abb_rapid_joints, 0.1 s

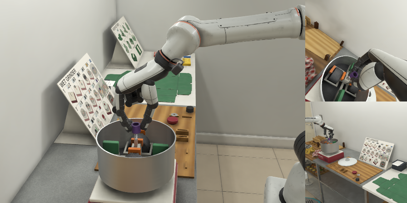R joints -13 -8 106 -16 52 -11, 578 136 1061, -1 0 -100, 98 18 -1, 17, tips 21 45 176, 34 84 179, 9 83 177, -14 61 80, -31 60 73. Torso joints 398. Base. Camera 264 991 1541, 27 -87 -41, -95 -30 1
MoveAbsJ [-12.9,-8.0,106.4,-15.7,52.4,-10.6], vmax, fine, tool0;
g_MoveTo 17.2;
Set_thumb [20.7,45.3,176.3];
Set_index [33.7,84.3,178.6];
Set_middle [9.4,83.3,177.4];
Set_ring [-14.2,60.5,79.8];
Set_little [-31.4,59.6,72.7];
Set_torso [398.4];
Set_base [0.0,0.0,0.0];

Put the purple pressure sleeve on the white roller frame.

MoveAbsJ [-12.6,-7.9,108.5,-14.2,49.6,-10.2], vmax, fine, tool0;
g_MoveTo 1.9;
Set_thumb [22.8,55.0,174.4];
Set_index [31.9,75.0,175.8];
Set_middle [9.4,82.0,177.0];
Set_ring [-14.4,60.8,79.3];
Set_little [-30.9,59.6,72.7];
Set_base [-0.1,-0.1,0.0];
